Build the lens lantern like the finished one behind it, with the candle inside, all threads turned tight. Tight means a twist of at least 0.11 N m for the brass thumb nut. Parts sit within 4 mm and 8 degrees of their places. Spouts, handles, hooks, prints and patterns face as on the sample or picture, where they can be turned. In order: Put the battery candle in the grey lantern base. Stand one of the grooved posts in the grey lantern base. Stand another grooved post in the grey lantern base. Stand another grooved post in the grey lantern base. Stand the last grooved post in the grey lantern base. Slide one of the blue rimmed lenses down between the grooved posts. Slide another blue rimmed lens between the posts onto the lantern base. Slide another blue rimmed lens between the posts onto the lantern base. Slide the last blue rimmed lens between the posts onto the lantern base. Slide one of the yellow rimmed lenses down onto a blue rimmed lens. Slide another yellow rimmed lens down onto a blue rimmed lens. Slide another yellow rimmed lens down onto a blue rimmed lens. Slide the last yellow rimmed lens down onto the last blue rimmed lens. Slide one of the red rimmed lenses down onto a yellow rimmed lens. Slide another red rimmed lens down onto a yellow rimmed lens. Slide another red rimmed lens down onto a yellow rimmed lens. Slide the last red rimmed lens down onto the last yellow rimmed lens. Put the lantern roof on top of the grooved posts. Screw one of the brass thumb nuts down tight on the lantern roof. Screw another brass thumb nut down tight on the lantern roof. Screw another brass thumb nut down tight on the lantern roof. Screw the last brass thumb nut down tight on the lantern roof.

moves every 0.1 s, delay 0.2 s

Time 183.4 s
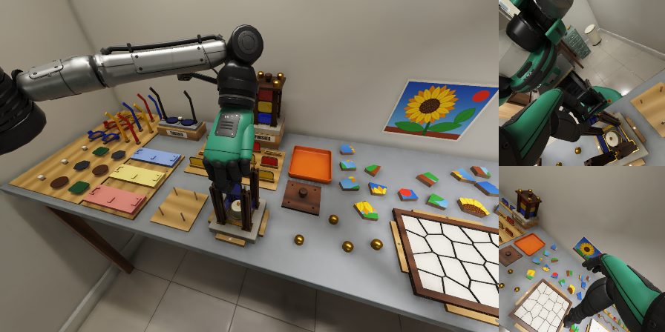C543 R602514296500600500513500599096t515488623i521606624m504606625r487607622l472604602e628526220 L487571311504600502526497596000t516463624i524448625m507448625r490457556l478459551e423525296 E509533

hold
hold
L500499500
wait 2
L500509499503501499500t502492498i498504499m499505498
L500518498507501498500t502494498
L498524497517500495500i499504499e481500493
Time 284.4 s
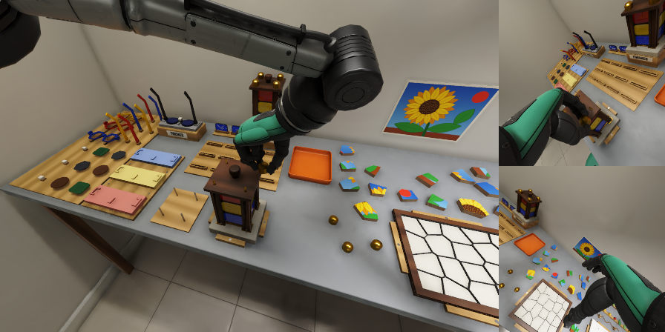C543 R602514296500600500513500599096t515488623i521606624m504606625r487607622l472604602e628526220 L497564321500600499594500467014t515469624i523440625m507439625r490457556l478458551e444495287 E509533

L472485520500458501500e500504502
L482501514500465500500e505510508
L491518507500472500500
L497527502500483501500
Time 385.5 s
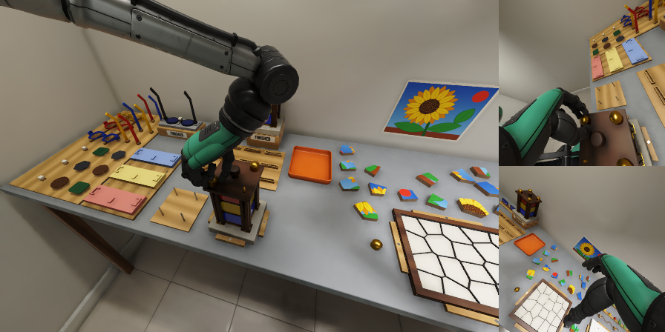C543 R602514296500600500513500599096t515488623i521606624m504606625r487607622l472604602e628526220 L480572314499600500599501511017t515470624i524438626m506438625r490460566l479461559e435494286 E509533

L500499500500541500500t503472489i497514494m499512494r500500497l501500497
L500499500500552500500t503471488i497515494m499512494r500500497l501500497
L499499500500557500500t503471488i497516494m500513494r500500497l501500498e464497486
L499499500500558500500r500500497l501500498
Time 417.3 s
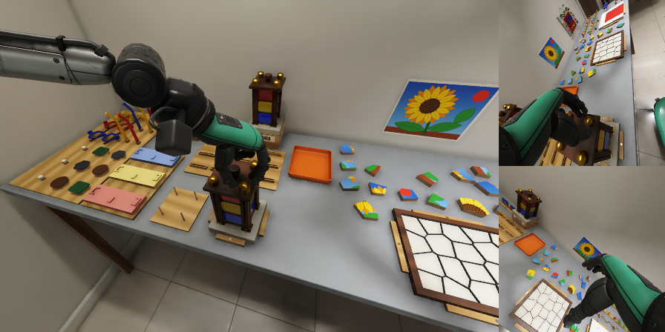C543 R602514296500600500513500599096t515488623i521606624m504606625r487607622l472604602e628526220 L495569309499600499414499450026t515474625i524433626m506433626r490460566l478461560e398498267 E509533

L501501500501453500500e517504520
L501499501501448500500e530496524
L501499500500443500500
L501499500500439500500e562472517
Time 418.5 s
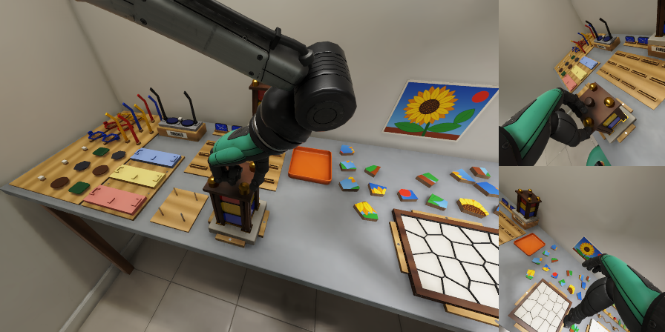C543 R602514296500600500513500599096t515488623i521606624m504606625r487607622l472604602e628526220 L496569309500600501596500473026t515474625i524433626m506433626r490460566l478461560e446490284 E509533

L500507500500485500500e510501500
L500505499500496500500e504500500
hold
hold
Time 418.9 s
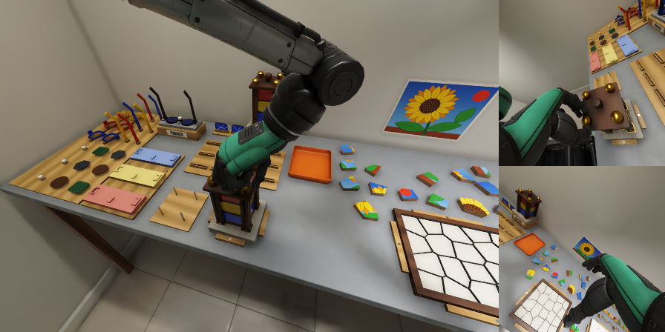C543 R602514296500600500513500599096t515488623i521606624m504606625r487607622l472604602e628526220 L496571308499600500600501509026t515474625i524433626m506433626r490460566l478461560e450491284 E509533

hold
hold
L500501501t500494500i500506500m500506500
L499503500
Lt500494500i500507500m500506500
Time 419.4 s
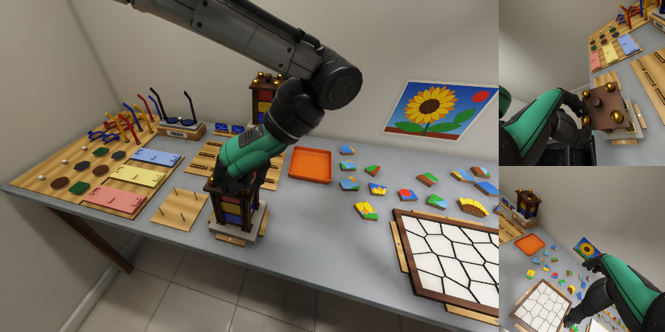C543 R602514296500600500513500599096t515488623i521606624m504606625r487607622l472604602e628526220 L496572308499600500600501509023t515472625i524434626m506434626r490460566l478461560e450491284 E509533

L500501500500502500500t501497499i500503499m500501499
L500500500500513500500t501487496i499506498m500504498r500500498l501500498
L500500500500528500500t502479492i498510496m500508495r500500497
L500500500500544500500t502478492i498511496m499509496l501500497e485490492
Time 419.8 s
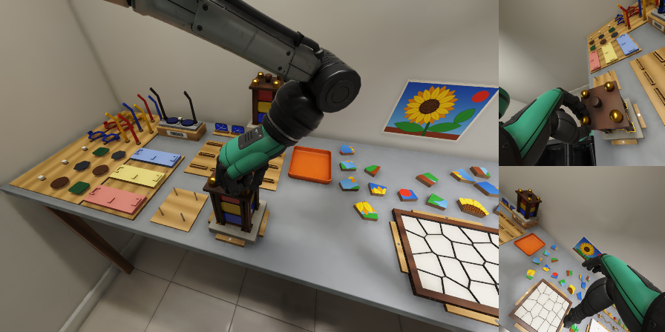C543 R602514296500600500513500599096t515488623i521606624m504606625r487607622l472604602e628526220 L496572308499600500600501497015t515469624i524439626m506439625r490460565l479461559e450491285 E509533

L499499500500555500500t502478492i498512496m499510496r500500497l501500497
L499499500500561500500t503476491m499511496r500500497
L499499500500563500500r500500497l500500498e454496491
L499499500500563500500t503477491m500509495r500500497l500500498
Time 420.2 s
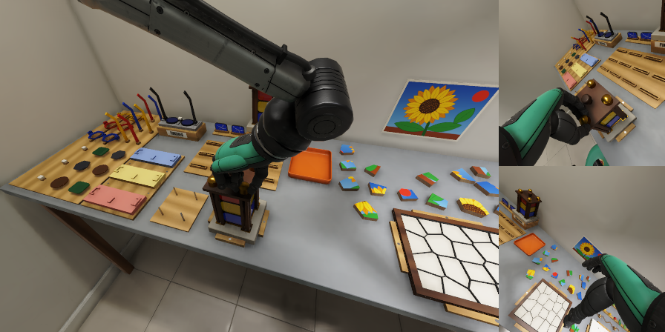C543 R602514296500600500513500599096t515488623i521606624m504606625r487607622l472604602e628526220 L495573309499600500578500437013t515468624i524439625m506440625r490460562l479461556e440488282 E509533

L499499500500563500500t503478492i498511496m500508496l500500498e436517493
L499499500500563499500t502479493r500499497l500499498
L500501501500562499500t499483494i497515495m501505497l500499498
L501501502499558499500t497485494
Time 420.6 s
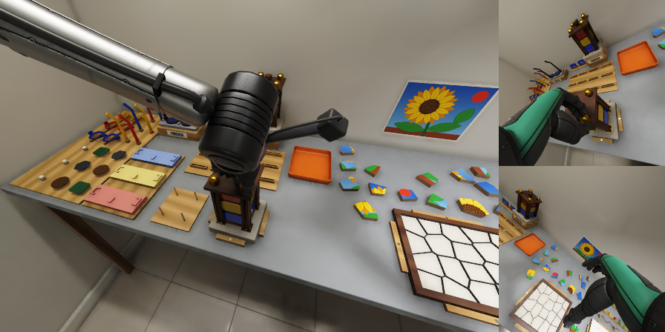C543 R602513296500600500513500599096t515488623i521606624m504606625r487607622l472604602e628526220 L495572309499600500501500400011t518465624i524436626m505442624r490460558l479460553e416493278 E509533

L501499501500554500500t497485494i498514495m501504498r499499499l500499499
L501499500500550500500i498512495l500499499
L500499500500547500500t502483494i498512496r500499499
L500499500500546499500t504480493i497512496m500507497r500499499l500499499e486529502
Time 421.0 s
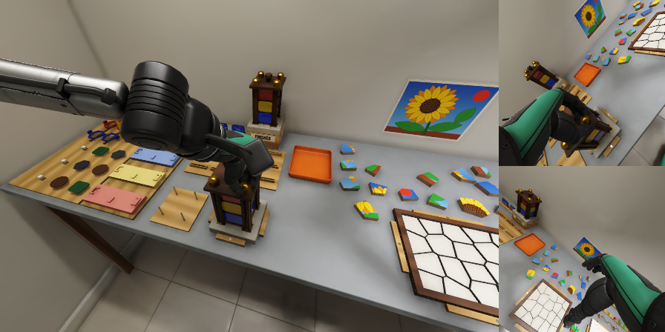C543 R602513296500600500513500599096t515488623i521606624m504606625r487607622l472604602e628526220 L495573309499600500432499427013t513467624i524439625m506440624r490458557l478459552e397507273 E509533

L500499500500547499500t504478492i497513495m500508496r500498499e491541511
Re500499498 L501499500500549500500e501546519
L500499500500552500500t504479492e512541524
L501499500500557500500i498514495
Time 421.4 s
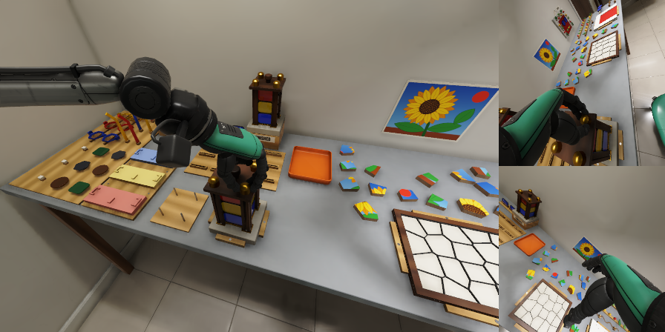C543 R602514296500600500513500599096t515488623i521606624m504606625r487607622l472604602e628526220 L496573309499600499400499493013t513467624i524438625m506440624r490457556l478458551e394522277 E509533

L501499499500561500500t504479492i498515495m500509496
L501499499500563500500
L500499498500563499500e547505529
L500499498500563500500e550498525
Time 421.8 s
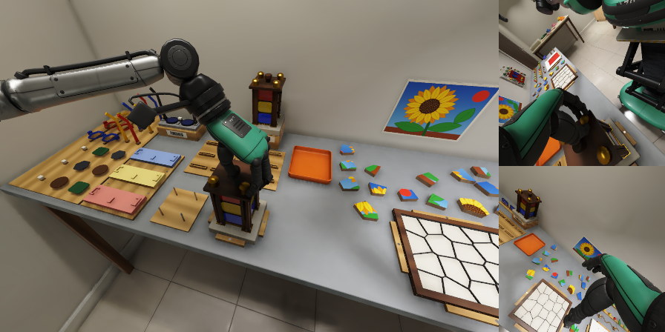C543 R602514296500600500513500599096t515488623i521606624m504606625r487607622l472604602e628526219 L496572309499600499422500562013t514467624i525438626m507440624r490457556l478458551e406531289 E509533

L500499498501563500500e552493521
L500499498501563500500t504480493i497514495m499508497
L500499498501563500500e545480509
L499499498501563501500e542459501
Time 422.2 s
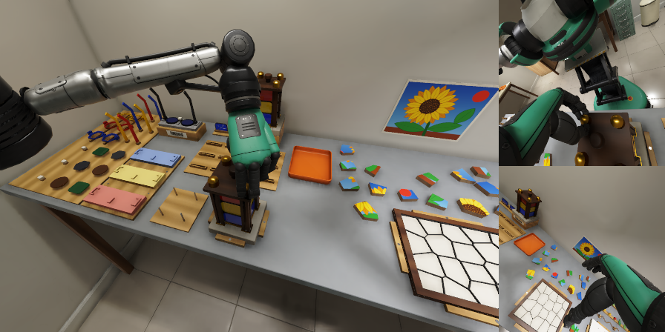C543 R602514296500600500513500599096t515488623i521606624m504606625r487607622l472604602e628526219 L496572309501600499509501600013t514467624i525439625m506441624r490457556l478458551e425530298 E509533

L499499499501560501500t504481493i497513495m500505497e537447494
L498499499501550501500t504482494m500505498e526461492
L498499499501536501500t503486496i497511497m500503499
L498499500500519501500
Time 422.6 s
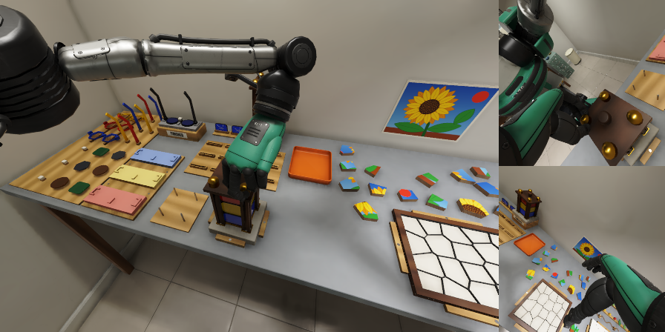C543 R602514296500600500513500599096t515488623i521606624m504606625r487607622l472604602e628526220 L496573309500600499575501566013t515468624i524438625m506441624r490457556l478458551e440515298 E509533

L498499500500507500500t502483495i498512496
Lt502485495i499510496m500502499
Lt502484495
Lt503485496
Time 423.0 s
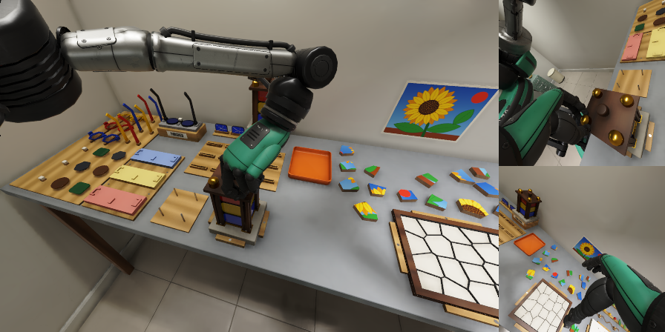C543 R602514296500600500513500599096t515488623i521606624m504606625r487607622l472604602e628526219 L496573308500600499582501557014t515468624i524439626m506441624r490457556l478458551e441514297 E509533

L499497500t501493498i499504499m500501499
L499493501t500501500i499500500m500499500e500495498
L499490501500490500500t500501500i500499500e497493497
L500490500500476500500t500501500i500498500m500499500e494496498
L500493500501460500500t500502500i500498500m500498500e488499499
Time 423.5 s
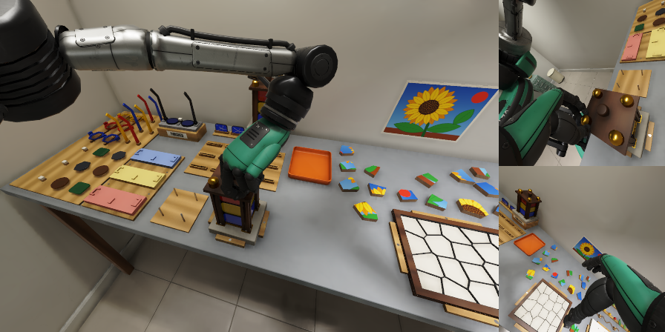C543 R602514296500600500513500599096t515488623i521606624m504606625r487607622l472604602e628526220 L496571308499600499581501558017t514470624i524438626m506439625r490457556l478458551e441512296 E509533

L500498501500447500500t500504500i500495500m500494500r500501502l500501501e480500498
L499499502500440500500i500497500r500502506l501502505
L499499501500437499500r500502504l500502504e460501493
L499499500500437499500t501500500r500502506l501502506
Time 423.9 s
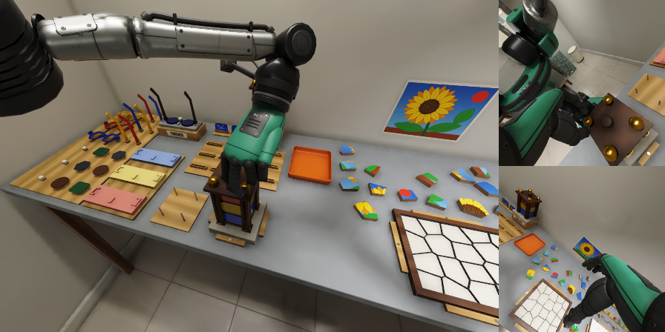C543 R602514296500600500513500599096t515488623i521606624m504606625r487607622l472604602e628526220 L496568309499600499535501594023t514473624i524434626m506436625r490457557l478459551e434512295 E509533

L499499500500437499500r500501505e446509485
L499500499500437499500l501500504
L499500500500437499500r500500502
L499499500500436499500r500500501l500500501
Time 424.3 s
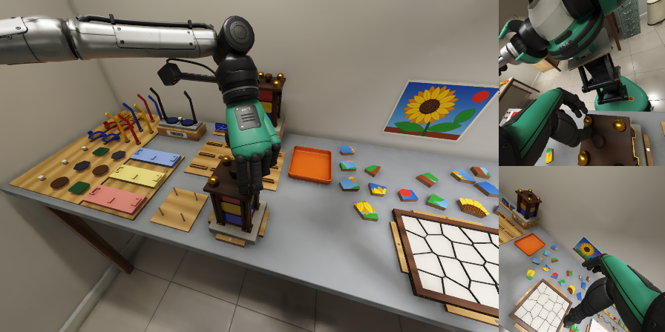C543 R602514296500600500513500599096t515488623i521606624m504606625r487607622l472604602e628526220 L496568309499600500451500587025t515473624i524433626m506434625r490460564l479461558e414514289 E509533

L499499499500437499500e459490465
L500499499501442499500
L500499499501448499500
L500499499501452499500e494469473
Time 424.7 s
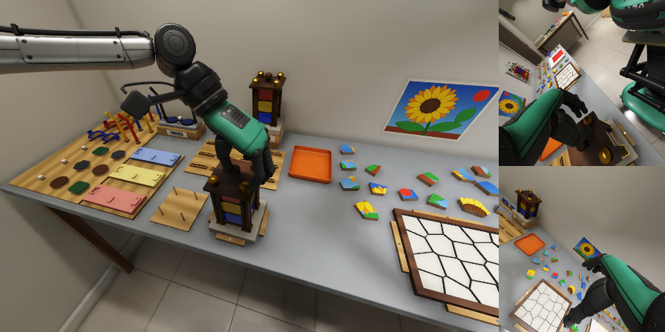C543 R602513296500600500513500599096t515488623i521606624m504606625r487607622l472604602e628525220 L495569309499600499402499517025t515473624i524433626m506434625r490460566l478461560e399510276 E509533

L500499499501456499500
L500499498500459500500e508470484
L500500498500461500500e508486496
L501500499500458500500e509497507
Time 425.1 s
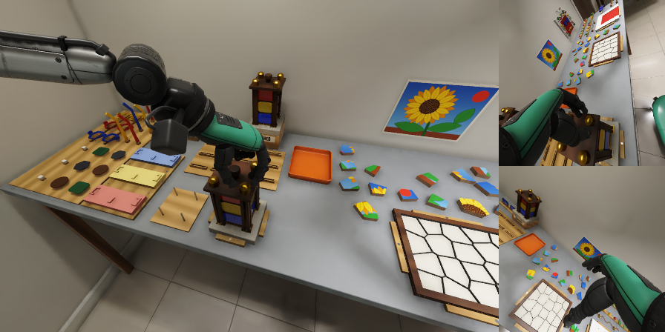C543 R602514296500600500513500599096t515488623i521606624m504606625r487607622l472604602e628526220 L495569309499600499415499447025t515473624i524433626m506434625r490460566l478461560e398498268 E509533

L501500500500454500500e515503518
L501500501500450500500e525501524
L501499501501444500500
L501500499500440500500
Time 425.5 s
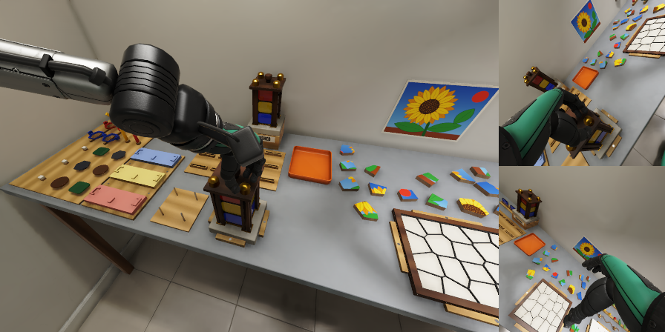C543 R602514296500600500513500599096t515488623i521606624m504606625r487607622l472604602e628526220 L495569309499600499454499411025t515473624i524433626m506434625r490460566l478461560e404498273 E509533

L501499499500437500500e566473514
L501500499500436501500
L501499499500436501500e562488510
L501501499499437501500e556493505
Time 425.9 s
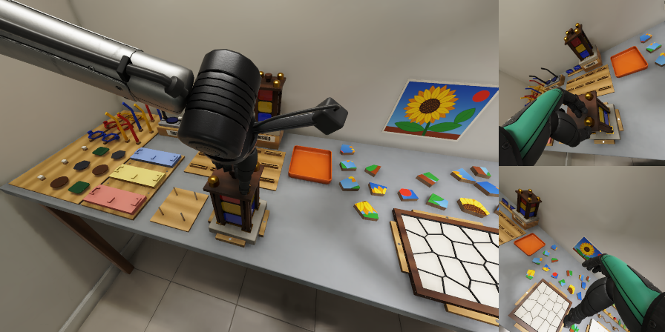C543 R602514296500600500513500599096t515488623i521606624m504606625r487607622l472604602e628526220 L495569309500600500535500406025t515473624i524433626m506434625r490460566l478461560e427489280 E509533

L500501499499437500500
L500501499499440500500e536505506
L500503499499450500500
L500505500499463500500
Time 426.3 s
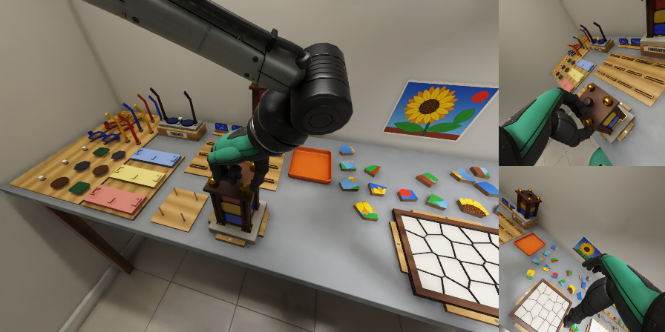C543 R602514296500600500513500599096t515488623i521606624m504606625r487607622l472604602e628526220 L495569308500600501594500466025t515473624i524433626m506434625r490460566l478461560e446489283 E509533

L500507499499481500500
L499506500500493500500
hold
hold
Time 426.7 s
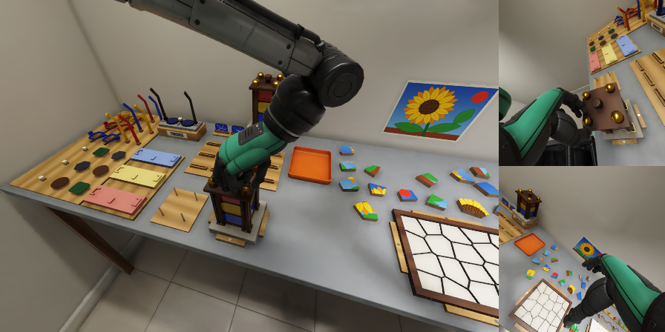C543 R602514296500600500513500599096t515488623i521606624m504606625r487607622l472604602e628526219 L496572308499600500600501509025t515473624i524433626m506434625r490460566l478461560e450492285 E509533

hold
L500501500t500496500i500505500m500503501e503498498
L500503500t500495500i500506500m500504501e503498498
Lt500495500i500506500m500504500
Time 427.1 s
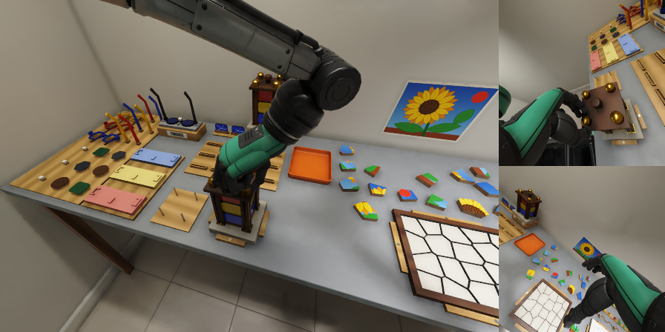C543 R602514296500600500513500599096t515488623i521606624m504606625r487607622l472604602e628526219 L496572308499600500600501510021t515472624i524436626m506435625r490460566l478461560e450491285 E509533

L500501500500503500500t500499500i500502500
L500500500500514500500t501488497i499506498m500505498r500500499l500500499
L500500499500528500500t502477492i498511496m500510496r500500497l501500497
L499500499500544500500t503471488i497514494m500512494
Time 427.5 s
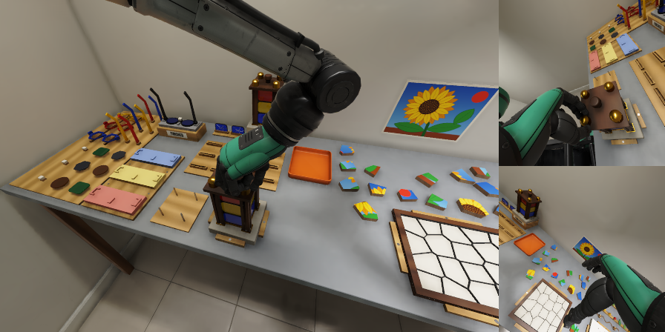C543 R602514296500600500513500599096t515488623i521606624m504606625r487607622l472604602e628526220 L496573309500600500600501502016t515470625i524439626m506438625r490460565l478461559e450491284 E509533

L499499500500555500500t502476491i498512496m500509496r500500497l501499497e474490491
L499499500500561500500t501475490i498513495m500511495r500500497l501499497
L499499500500563500500i498514495e455495490
L499499501500563500500t501476491r500500497l500500498
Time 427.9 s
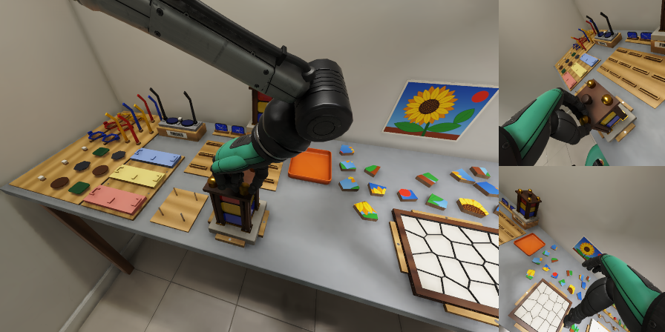C543 R602514296500600500513500599096t515488623i521606624m504606625r487607622l472604602e628526220 L495573309499600500570500429013t516468624i524440625m506440624r490460561l479460555e440488281 E509533

L499499500500563500500t501477492i497512496m499510496l500500498e436517494
L500500500500563500500t499479492m499508496r500499497l500500498
L501501500500562500500t495483494i497513496m500506497l500499498
L501501501499558499500t493487495i498512496m501505497
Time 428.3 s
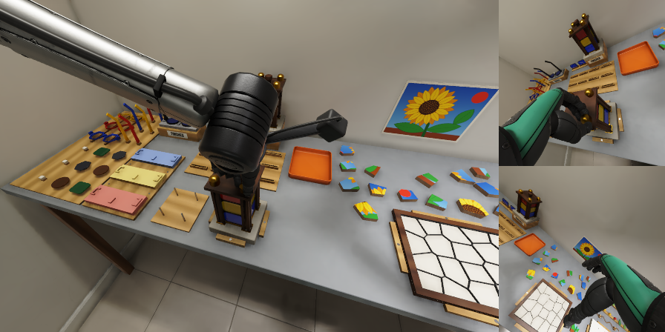C543 R602514296500600500513500599096t515488623i521606624m504606625r487607622l472604602e629526220 L495573309499600501491501400012t520466624i524437626m505441625r490459558l479460553e417493278 E509533

L500499501499554499500t495487495i499512496m501505497r499499499
L499499501499550499500t498487496i499509497l500499499
L500499501500547500500t500485495m500507497r500499499
L500499501500546500500t501482494i498509497m500509497r500499499e486531503
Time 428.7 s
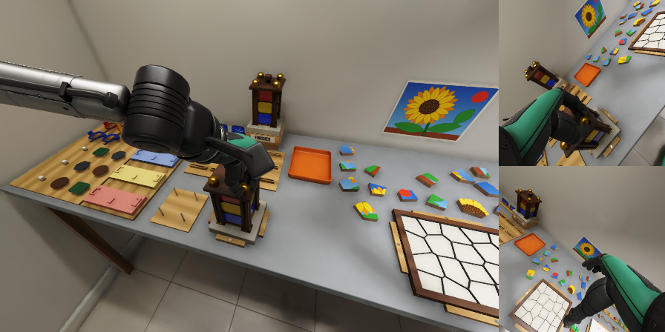C543 R602514296500600500513500599096t515488623i521606624m504606625r487607622l472604602e628526219 L495573309499600500432499427014t514468624i524440625m506439625r490458557l478459551e397507273 E509533

L500499501500547500500i498510497r500499499e493541512
Re500500499 L500499501499548500500e501547519
L501499501499551500500t501482494e511543524
Re501503502 L501500500499557500500t501483495i498509497m500507497
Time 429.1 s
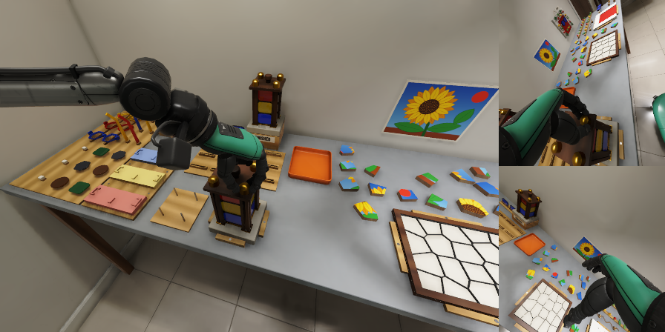C543 R602514296500600500513500599096t515488623i521606624m504606625r487607622l472604602e628526220 L495573309499600500401499484013t514468624i525440626m506439625r490457556l478458551e394522277 E509533

L501500500499561500500
L501499500498563501500t501485495
L501499500498564501500t501486496i498508497e551506532
L502500499499564501500t500487496m499507497e554499528
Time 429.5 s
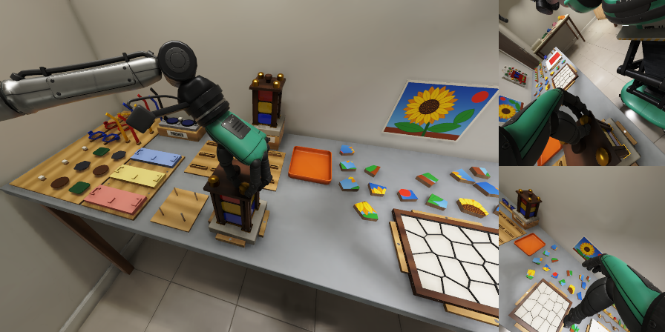C543 R602514296500600500513500599096t515488623i521606624m504606625r487607622l472604602e628526220 L495572309500600500421500561014t515468624i525440626m507439625r490457556l478458551e405531288 E509533

L501499499500564501500t500487496e554494522
L501499498500564501500e552493517
L502499498500564501500t500485495i498509497e551480511
L502499498500564502500e547463503
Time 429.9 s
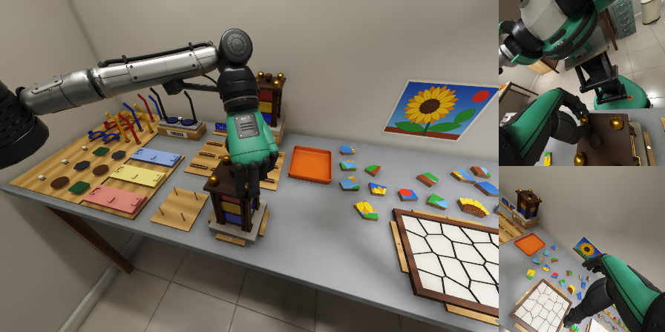C543 R602514296500600500513500599096t515488623i521606624m504606625r487607622l472604602e628526220 L496572309501600500508500600014t515468624i525440625m506440625r490457556l478458551e425530298 E509533

L501499498500561502500t500484495i498510497e540454496
L500499498500551502500t501484494m500507497e529463493
L500499498500537502500
L500499498500520502500e509490497
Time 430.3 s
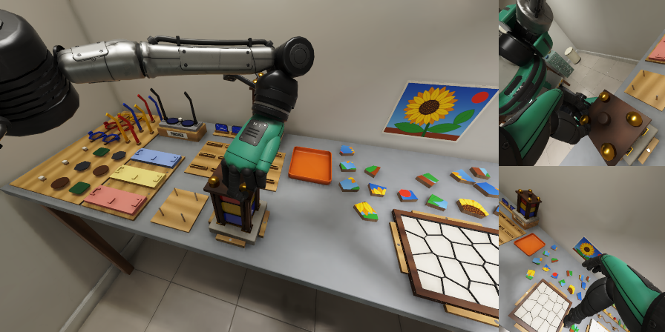C543 R602514296500600500513500599096t515488623i521606624m504606625r487607622l472604602e628526220 L496573309501600500570500571013t516468624i525440626m506440625r490457556l478458551e439515298 E509533

Lt500482494i497510496
hold
Lt500486496i498508497m500505498
L500499499500500500500
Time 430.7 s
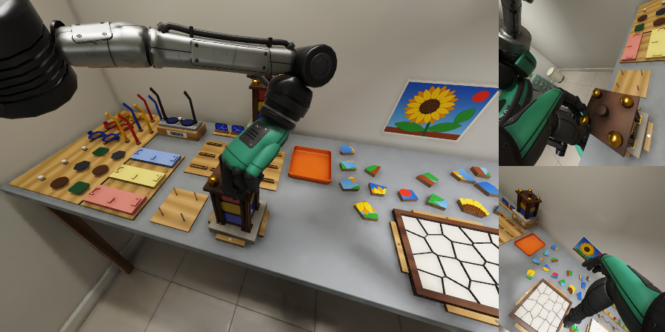C543 R602514296500600500513500599096t515488623i521606624m504606625r487607622l472604602e628526220 L496572309499600500581501558013t516468624i524440625m506440625r490457556l478458551e441513297 E509533

L500496499t500493498i499504499m500502499
L500493499t500500499i500499500m500499500
L500490499500490500500t500501500i500499500
L501489499500477500500t500501500i500498500m500499500e496495498
L501493500500461500500t500502500i500498500m500498500e488498498
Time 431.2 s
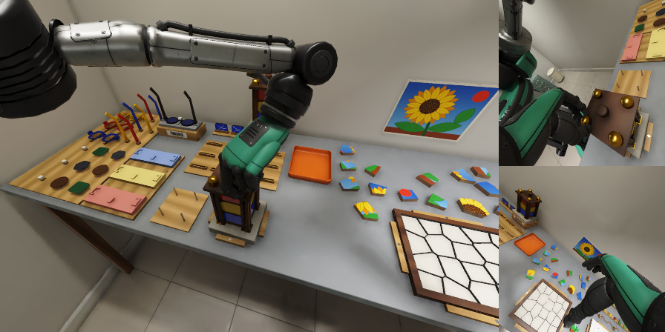C543 R602514296500600500513500599096t515488623i521606624m504606625r487607622l472604602e628526220 L496570308500600499579501561016t516470624i525438626m506439625r490457556l478458551e441512296 E509533

L500497501500447500500t500503500i500495500m500495500r500500503l500502504e480500498
L499499502500439500500i499496500r500501504l500501503
L498499502500437500500r500502507l501502506e459500492
L499499500500437499500m500498501r500501504l501501504
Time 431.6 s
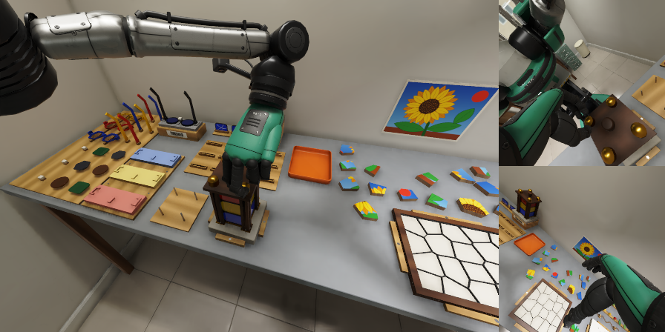C543 R602513296500600500513500599096t515488623i521606624m504606625r487607622l472604602e628526220 L496568308499600500524500597023t515472624i524434625m506435625r490458558l478460554e433512295 E509533

L499499499500437499500r500500504l500500503
L499500499500437499500r500500502l500500502
L499500500500437499500r500500502e447508475
L499500500500437499500r500500502
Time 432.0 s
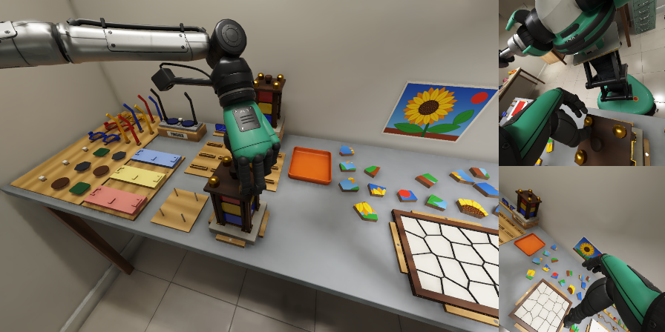C543 R602514296500600500513500599096t515488623i521606624m504606625r487607622l472604602e628526220 L496569309499600500432499574025t515473624i524434626m506433626r490459564l478461558e414513289 E509533

L499500500500438499500l501500501e459492466
L499498499501442499500r500501501
L500499498501448499500
L500499498501453499500e494470473
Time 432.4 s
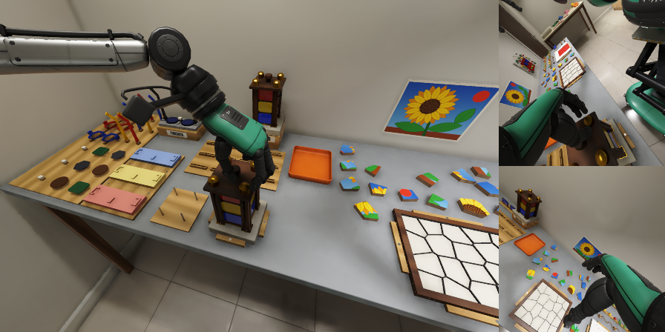C543 R602514296500600500513500599096t515488623i521606624m504606625r487607622l472604602e628526220 L495569309499600499400499508025t515473624i524434626m506433626r490459566l479461559e399510276 E509533

L500499499501457499500
L500499499500459500500e509469483
L500500499500460500500e509484495
L500501499500457500500e510496507
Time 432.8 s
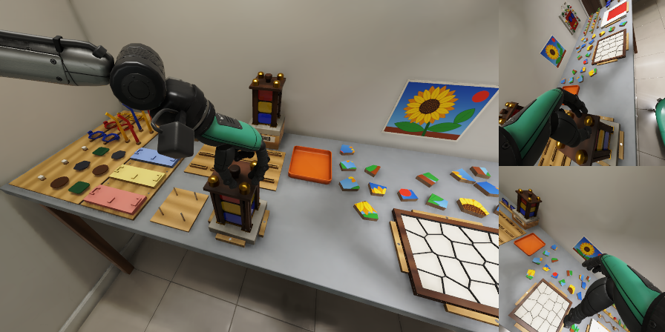C543 R602514296500600500513500599096t515488623i521606624m504606625r487607622l472604602e628526220 L495569309499600500415499448025t515473624i524434626m506433626r490460566l479461559e399498267 E509533

L501500500500454500500e514502517
L501500500500450500500e525500524
L501499500500444500500
L501499500500440500500
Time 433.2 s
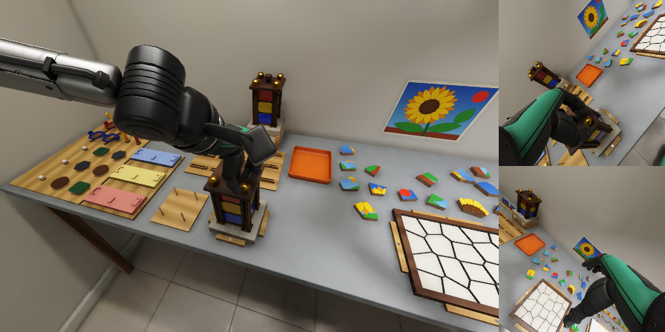C543 R602514296500600500513500599096t515488623i521606624m504606625r487607622l472604602e628526220 L495569309499600500462499407025t515473624i524434626m506433626r490460566l479461559e405497273 E509533

L501499499500437501500e567474514
L501500499500437501500
L501500499500436501500e562489509
L501501499499436500500
